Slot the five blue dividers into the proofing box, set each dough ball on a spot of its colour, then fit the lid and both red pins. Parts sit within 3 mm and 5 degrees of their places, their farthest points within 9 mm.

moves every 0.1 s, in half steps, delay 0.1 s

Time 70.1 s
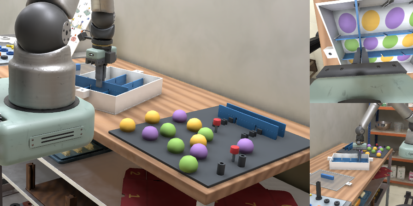C518 R463612626501600500549500587003e457481571

R500528500
R500522500
R500514500
R500508500
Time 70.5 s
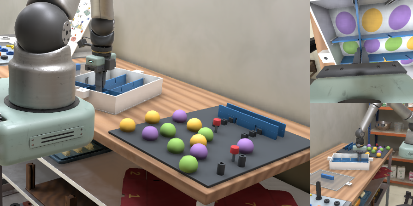C518 R463617626501600500549500587003e458484573

hold
hold
R500504500500500500513
hold
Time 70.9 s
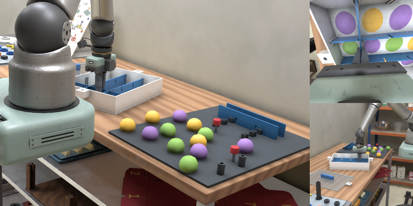C518 R462617626500600500549500587008e458485574

hold
R500498500
hold
hold
hold
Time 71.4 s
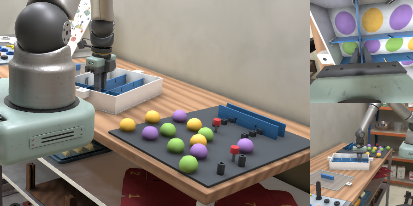C518 R463618626500600500549500587016e458485574

R500488500
R500472500
R502446499
R506424499
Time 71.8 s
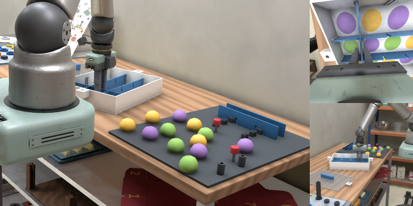C518 R462614626500600500549500587016e458483573

R521408492500502500500e500448449
R540406485500504500500e506448443
R564422478500506500500e519458447
R583442471498506501504e529470455
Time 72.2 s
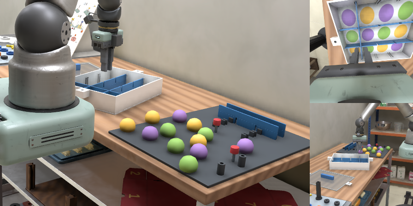C518 R469594624501600500550499586016e458472562

R596462466498508501500
R601476463500508500500
R601488463500508500500
R604496464500508500500
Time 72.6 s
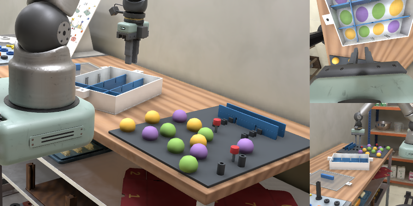C518 R490586616500600500555500583020e466468553

R604500464500508500500
R604500464500508500500
R604500464500510500500
R606500462500510500500
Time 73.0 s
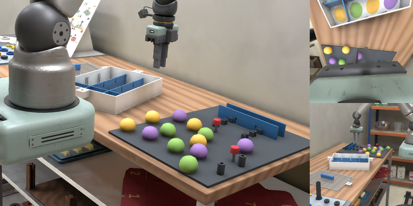C518 R513586608500600500561500580020e476469549

R606500462499508498500
R604500464499508498500
R604500464500508500500
R604500464500508500500e545526494
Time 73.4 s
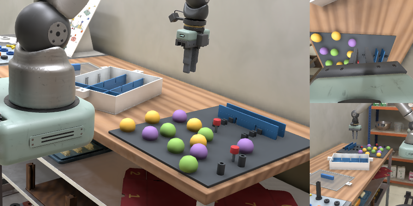C518 R536586600500600500566500575020e486472547

R604500464502510499500e545528494
R604502464502510499500
R606504462500508500500
R602508465499508498500
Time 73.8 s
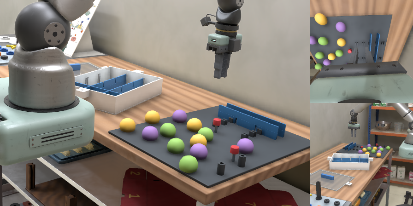C518 R559586592500600500571500570020e497479545

R593512468499508498500
R579514472500506500500
R551520481
R524524490502502499500
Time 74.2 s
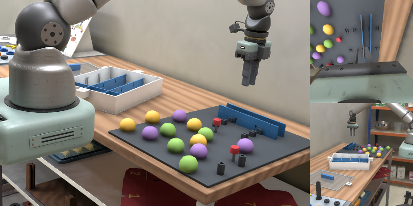C518 R578589585499600500574501567020e508489543

R506520499
R502516499
R500510500
R500506500
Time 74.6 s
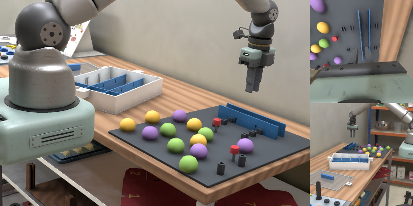C518 R580593584500600500575500566020e511492543

hold
hold
hold
R500510500
R498522501
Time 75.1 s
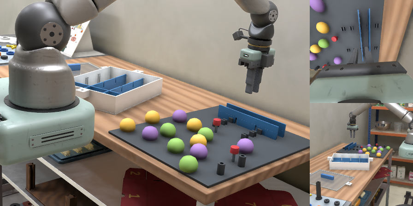C518 R580593584500600500575500567020e511492543

R498544501
R499558503
R499560503
R499552503
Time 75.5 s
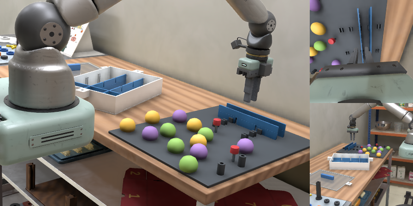C518 R579602585500600500575500567020e513497544

R498546501
R500544500
R500536500
R500526500
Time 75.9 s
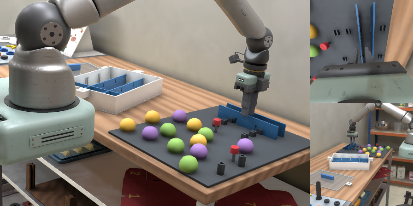C518 R579613585500600500575500567020e516503546

R500514500
hold
hold
R500498500500500500480
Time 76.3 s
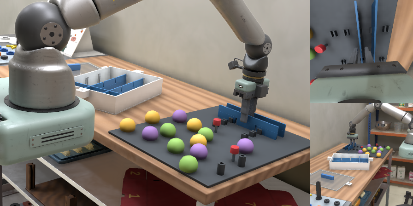C518 R579617585500600500575500567020e517505546

hold
R500500500
hold
hold
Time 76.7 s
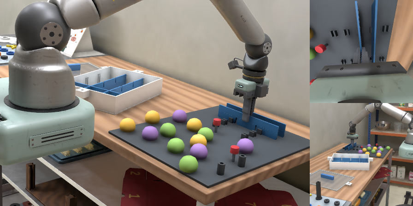C518 R579616585500600500575500567003e517505546

hold
R500488500
R500472500
R500448500
R498430501e477460497
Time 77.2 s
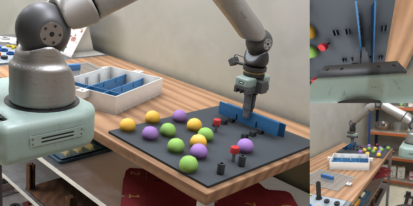C518 R579612585500600500575500567003e516503546

R485424509
R466430518497496499500
R440444531497494499500
R419460544500492500500
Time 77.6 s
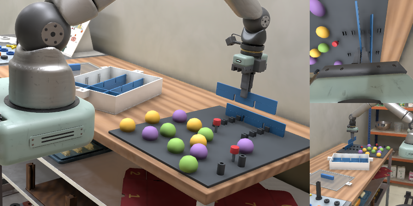C518 R574597588501600500574500568003e510493545

R407474551500492500500
R405486552497492499500
R405494552497492499500
R404496550500492500500
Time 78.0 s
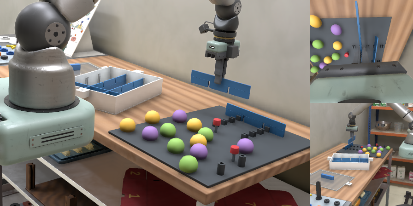C518 R554592599501600499569500572003e498483549

R404498550500490500500
R402500551499490498500
R404502553497492499500
R405500552498492501500
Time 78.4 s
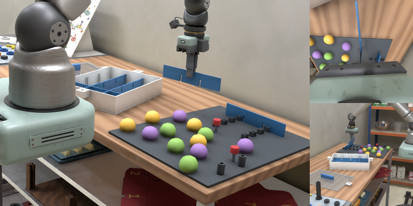C518 R533592610503600499564499577003e488478553

R405500552500492500500e449494528
R404500550500492500500
R402500551499490498500
R405500552499490498500
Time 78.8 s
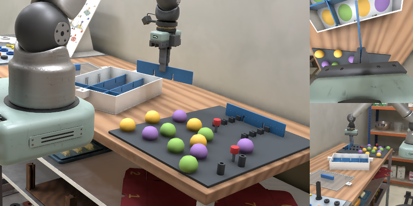C518 R511592621503600498559500580003e477477559

R404500553500492500500
R402500551500492500500
R404504550499492498500
R407508551499492498500
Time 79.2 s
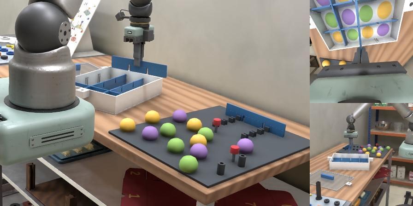C518 R490592632504600498554500584003e467478565

R416512546500492500500
R431516537500494500500
R456520524500496500500
R479522512
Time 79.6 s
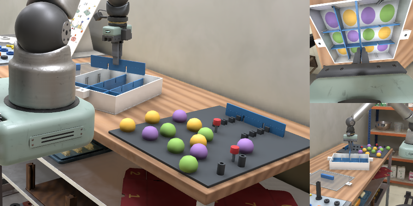C518 R473595641505600497549500587003e459482571

R493520504
R498516501
R500510500
hold
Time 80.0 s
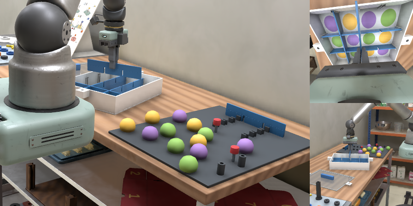C518 R472599643505600497549500587003e458484573

hold
hold
R500506500
R499510498
R500512500
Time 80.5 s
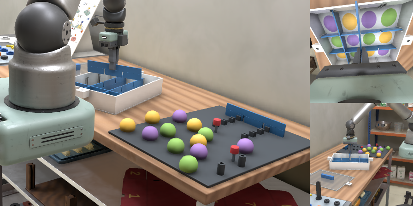C518 R472600642505600498549500587003e458485574

R500514500
R498516501
R497516502
R498514501501500502500
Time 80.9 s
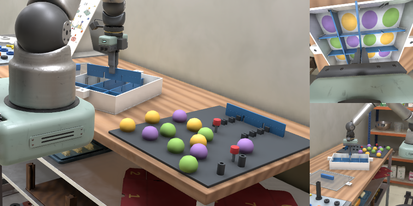C518 R471603642505600497549500587003e459486575

R500514500503500505500
R502516499503500505500
R503518498503500505500
R502520499
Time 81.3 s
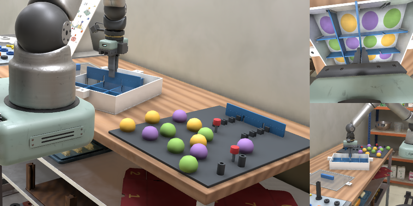C518 R471607642502600499549500587003e460488576

R502522499501500502500
R500528500e497516511
R500534500e495518515
R500532500e497518514
